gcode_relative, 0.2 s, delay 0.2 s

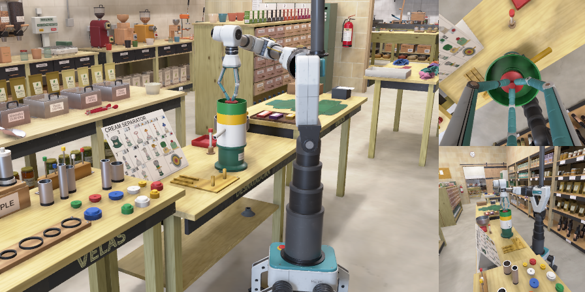R 350 -236 335, 0 0 -100, -100 -5 0, 11, tips 0 -11 199, 10 6 199, -11 7 199. Base. Camera 128 1944 773, 12 -95 -29, -99 -13 0

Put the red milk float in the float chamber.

G91 G1 X0.0 Y0.0 Z-3.4 A0.0 B0.0 C0.0 S0.0
M100 (thumb) 0.0 -1.3 0.5
M100 (index) -0.3 -1.2 -0.3
